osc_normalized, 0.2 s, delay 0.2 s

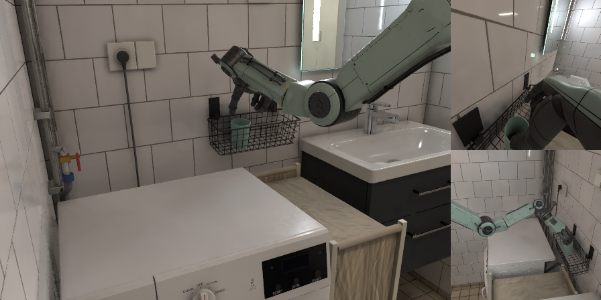R 859 51 200, 52 3 -85, 22 -97 10, 80, tips 20 6 149, 27 105 150, 5 105 150, -16 106 146. Camera -280 619 474, 87 -38 -32, -40 -91 -3

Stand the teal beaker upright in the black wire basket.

[-0.165, -0.131, 0.142, 0.000, 0.000, 0.000, -0.39, 0.000, 0.000, 0.000, 0.000, 0.000, 0.000, 0.000, 0.000, 0.000, 0.000, 0.000, 0.000]
